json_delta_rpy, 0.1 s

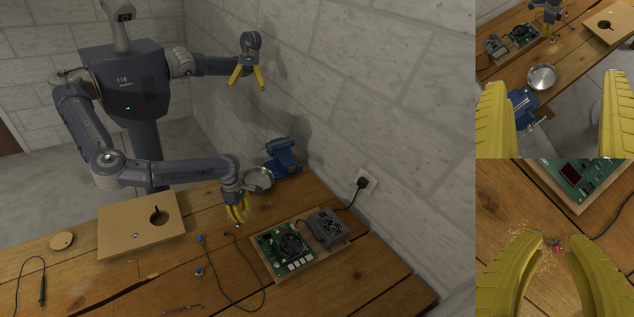R 703 100 71, 29 16 -94, 46 -89 -1, 32. L 351 379 370, 60 -56 -58, -71 -70 -5, 110. Camera 1117 -295 871, -57 48 -67, 62 79 4

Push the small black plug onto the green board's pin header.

{"right": {"position": {"x": 0.3, "y": -0.1, "z": -1.2}, "grip": 0.27}}
